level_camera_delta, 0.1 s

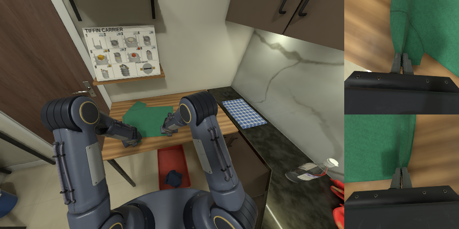R -22 699 497, -3 91 42, 100 0 8, 3. L -267 698 413, -25 91 34, 81 0 58, 5. Base. Head -7 46. Camera 723, 0 72 70, 100 0 0

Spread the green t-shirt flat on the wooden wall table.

R504499494500498500497 L504501491500499500502 B500500500
